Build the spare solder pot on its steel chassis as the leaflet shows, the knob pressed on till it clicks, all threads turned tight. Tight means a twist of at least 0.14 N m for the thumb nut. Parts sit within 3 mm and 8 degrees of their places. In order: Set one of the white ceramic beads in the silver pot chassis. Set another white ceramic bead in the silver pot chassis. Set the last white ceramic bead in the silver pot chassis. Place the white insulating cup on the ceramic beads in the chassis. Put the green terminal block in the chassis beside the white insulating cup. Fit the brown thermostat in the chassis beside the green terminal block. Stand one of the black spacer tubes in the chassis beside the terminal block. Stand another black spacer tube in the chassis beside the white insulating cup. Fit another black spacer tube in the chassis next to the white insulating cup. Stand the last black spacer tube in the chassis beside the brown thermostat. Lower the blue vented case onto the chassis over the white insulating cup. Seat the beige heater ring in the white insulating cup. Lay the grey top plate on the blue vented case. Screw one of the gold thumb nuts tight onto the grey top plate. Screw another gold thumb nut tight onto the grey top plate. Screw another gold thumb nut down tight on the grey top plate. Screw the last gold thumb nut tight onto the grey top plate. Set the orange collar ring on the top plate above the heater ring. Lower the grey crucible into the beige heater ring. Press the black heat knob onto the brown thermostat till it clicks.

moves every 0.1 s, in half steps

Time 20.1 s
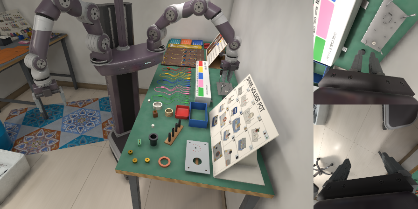C536 R374640438500600501586499552094e396529475 L603645512499600501599501517023e558543536

L412498442
L412500442499498502500
L412500442
L410502441
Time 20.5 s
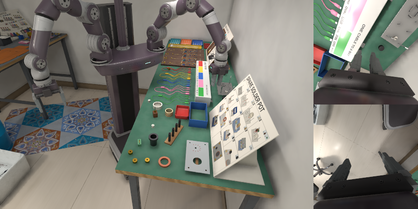C536 R374640437500600501586499552094e396529475 L584645499500600501598500518026e547537529

L412502442
L412502442499500502503
L412500442
L411500439
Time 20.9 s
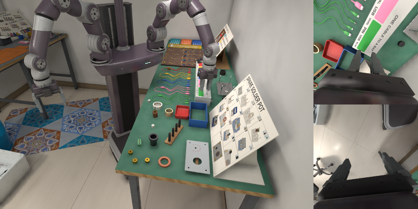C536 R374640437500600501586499552094e396529475 L565646486500600501598500518029e537535521

L410502441
L412502442
L412500442
L412500442499498502503
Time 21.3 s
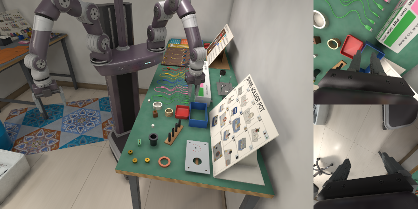C536 R374640437500600501586499552094e396529475 L546646473500600501598500519029e527535514

L412502442
L412502442499500502503
L413500440
L412502442
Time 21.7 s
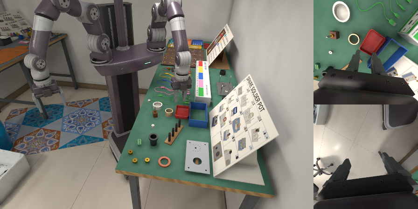C536 R374640437500600501586499552094e396529475 L527647460500600501598500519034e516537506

L412500442
L412500442
L412502442497498501500
L412504442497498501503
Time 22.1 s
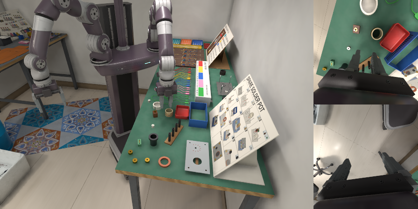C536 R374640437500600501586499552094e396529476 L508647448500600501598499520034e505542500

L415510444
L422524448499500502500
L448552467
L476574485
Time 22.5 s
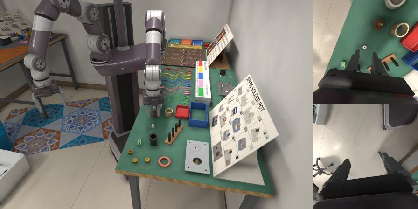C536 R373641437500600501586499552094e396529476 L494655438500600502598499520037e497553493

L493564496
L499544502
L501522503
hold
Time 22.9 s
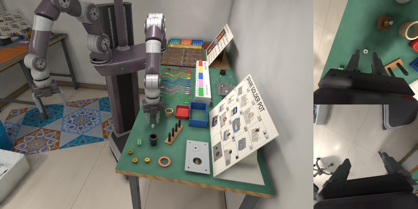C536 R374640437500600501586499552094e396529476 L494664438500600501598500520037e496560490

hold
hold
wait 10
L501514503
L501530503
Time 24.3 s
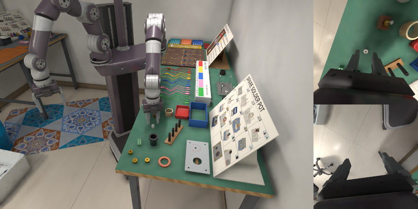C536 R374640437500600501586499552094e396529476 L494665438500600501598500520037e496561490

L501536503
L502530501
L501518503
hold
